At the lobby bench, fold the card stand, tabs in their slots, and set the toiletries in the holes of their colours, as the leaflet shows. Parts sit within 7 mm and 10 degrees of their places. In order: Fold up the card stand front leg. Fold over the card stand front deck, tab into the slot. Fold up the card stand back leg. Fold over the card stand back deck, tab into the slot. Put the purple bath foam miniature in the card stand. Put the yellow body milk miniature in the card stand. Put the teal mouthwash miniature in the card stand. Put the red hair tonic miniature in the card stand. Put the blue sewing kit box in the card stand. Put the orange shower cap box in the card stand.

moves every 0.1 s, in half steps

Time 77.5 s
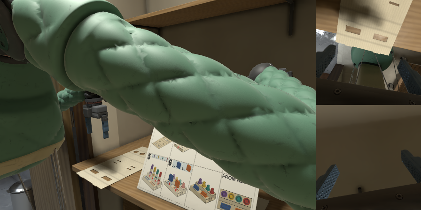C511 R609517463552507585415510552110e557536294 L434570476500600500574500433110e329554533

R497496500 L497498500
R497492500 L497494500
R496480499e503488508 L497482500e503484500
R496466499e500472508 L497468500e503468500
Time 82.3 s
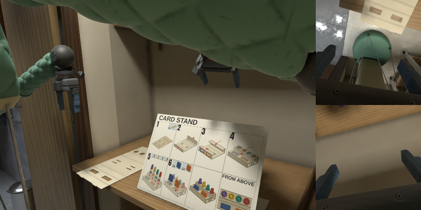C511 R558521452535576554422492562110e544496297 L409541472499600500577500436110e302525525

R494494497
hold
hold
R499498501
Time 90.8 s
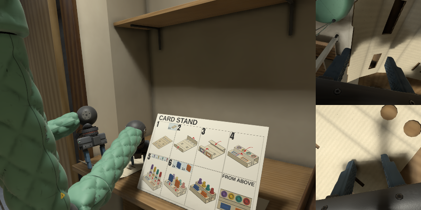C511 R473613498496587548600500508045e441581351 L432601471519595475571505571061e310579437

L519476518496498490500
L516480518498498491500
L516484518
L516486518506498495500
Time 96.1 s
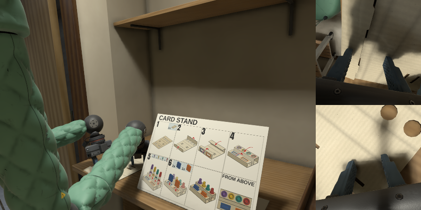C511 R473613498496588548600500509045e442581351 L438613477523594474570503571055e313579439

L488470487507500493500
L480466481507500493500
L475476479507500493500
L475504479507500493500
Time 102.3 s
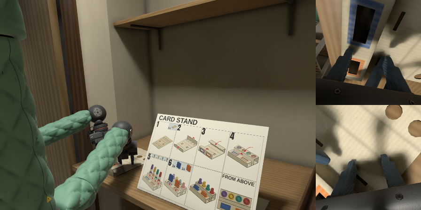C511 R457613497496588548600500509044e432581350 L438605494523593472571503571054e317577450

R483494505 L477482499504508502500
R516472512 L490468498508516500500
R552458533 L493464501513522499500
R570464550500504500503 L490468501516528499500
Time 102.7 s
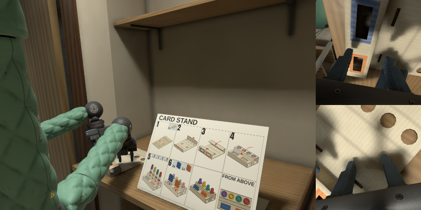C511 R459609501495588547600500510045e434581354 L434600495521595475578499563054e313576454

R560476553497520506500 L487478501518534499500
R538486544495540510507 L486488499520536498497
R520488533492558512500 L484494501521538499500
R512492525489570515504e459488565 L483496502521540499500
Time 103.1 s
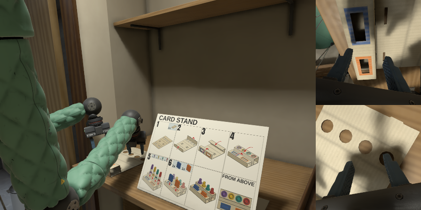C511 R469606511501590544599506484052e431579369 L431597496516598485591492541051e307572463

R506494521489574515500e486488559 L486496502523540498500
R509496522489576515504e516488553 L486498502523540498500
R506498521489574515500e535486552 L486500502521540499500
R505496523488574516504e544482554 L484500504523540501500
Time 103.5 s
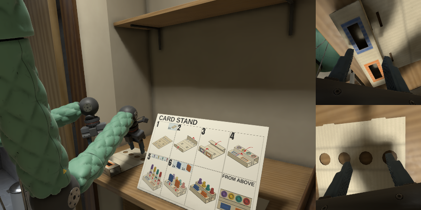C511 R471605517512594532575513435060e432577379 L428597497514599496599486510051e300567472

R501496521489572518500e544478557 L483500502521538499497
R499494523491574517504e546476558 L483498502523540498500
R498494521489574515500e546474561 L483496502521540499500
R498494521489574515504e538472565 L483498502521538499500
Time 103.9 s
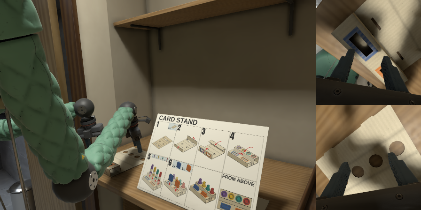C511 R470605522514597518530513405068e441573389 L424597498515599508597487480048e292560480

R499494523489576518500e527470568 L486498502521540499500
R498494521489574518504e520468566 L487498501521540499500
R496492522491574517500e517466566 L486498502523540498497
R495494524491572517503e519466562 L486498502521538497500
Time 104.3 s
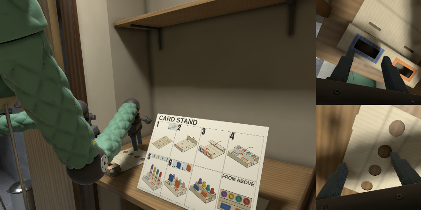C511 R470604527507600503474505403076e445567401 L421597499520596519587492451048e285553487

R495494521491570517500e519466559 L487496501520536498500
R496492520491566514500e515468554 L489496500517532501500
R496494517494550511500e515474543 L492496500514524501500
R497496511495532507500e521480529 L493498498508516500500
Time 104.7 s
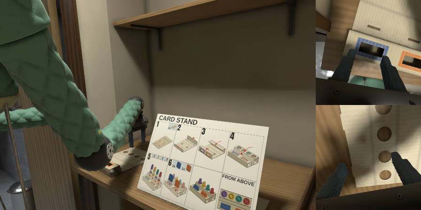C511 R469603532497600496435495425079e448562410 L419597500525593526573499432045e280547492

R499496501498516504500e516486518 L497498497504508499500
hold
hold
R500498497
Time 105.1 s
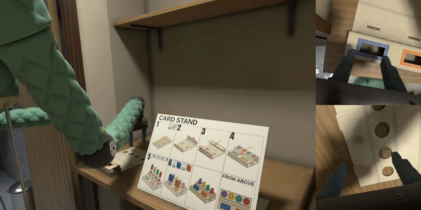C511 R469603533495600495429493430079e450561411 L418597500527593526570500429045e278546492

hold
hold
hold
L499498499
hold
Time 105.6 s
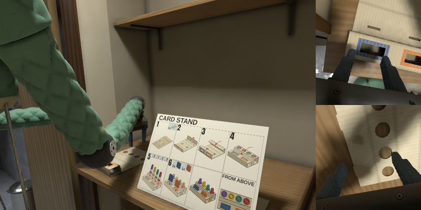C511 R469603533495600495430493429079e450561411 L418597500527593526570500429045e278546493

L500498497
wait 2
R504514496500502500500 L504508502500502500500
R506530495500504500500 L507518505500504500500
R506538495500504500500 L507522505
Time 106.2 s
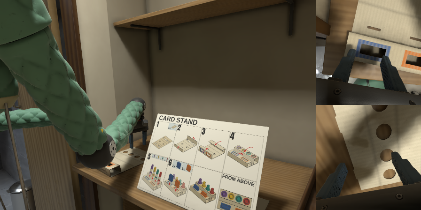C511 R469605533495600495429493430079e450561411 L419598501527593526570500428045e279547493

R504536496 L504520502
R503532497 L500520500
R502524496 L500518497
R497514494 L500520497
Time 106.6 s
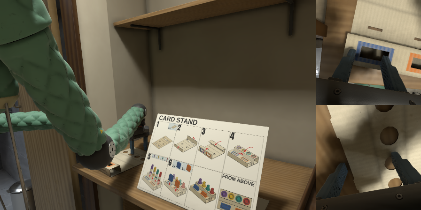C511 R470613532495600495428493431079e449561410 L419603502527593526569500428045e279547491

R495504491 L500524497
R491502490 L500524497
R492502491 L500528497
R495500494
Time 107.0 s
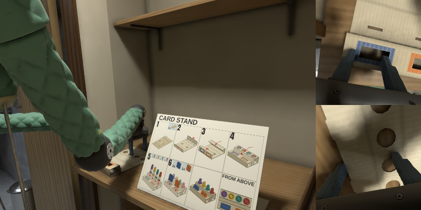C511 R469614531496600496428494431080e448562409 L419605501528592527569500428045e279548491

R495498494500500503500
R493494493507502507500
R493488493514502512500
R493476490522500512500e494520467
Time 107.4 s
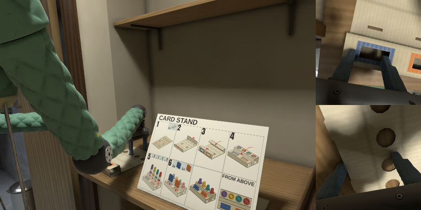C511 R469614531493600500427495431081e447564406 L419605501528592526569500428045e279548491

R491466490528500512500e492524459 L501528499499500501500
R488460487526500511500e487522460 Le508502503
R486456485522498507500e486520464
R482456484518498502500e484516468
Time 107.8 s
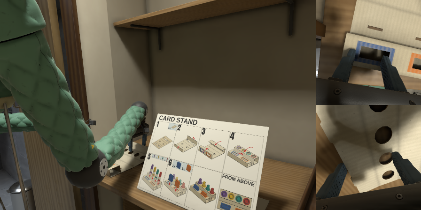C511 R468605530487597521428506431081e445569396 L419605501528593526569500427045e279547492

R480460481515500502500e483516470
R477464481513500502500
R475470476508498506500
R475476476504498510500
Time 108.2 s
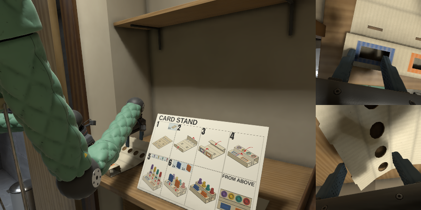C511 R465598527488594532428513432081e442572390 L419605501528593526569500427045e279547492

R477480478499498514500
R480482481492498518500e504496507
R481484482487498518500e521492514
R481492482488500511500e522494507
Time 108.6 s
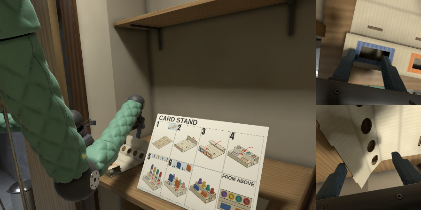C511 R461593523478593529427505431080e442572389 L419605501528593526569500427045e279547492

R481498482493500507500e517500498
R486500485495498507460e511500498
R495500491498498504460
R497500494499500501460
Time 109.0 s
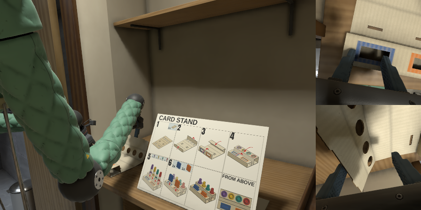C511 R459593522476593527428501431072e445573388 L419605501528593526569500427045e279547492

R497500494499500501460
R497500497499500501460
R499500499499500501468
hold
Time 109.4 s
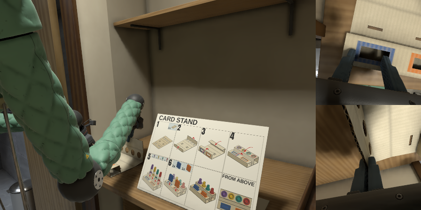C511 R459593521475593526427500431003e444573388 L419605501528593526569500427045e279547492

hold
hold
hold
R512510510506498492500
R525522521515498484500
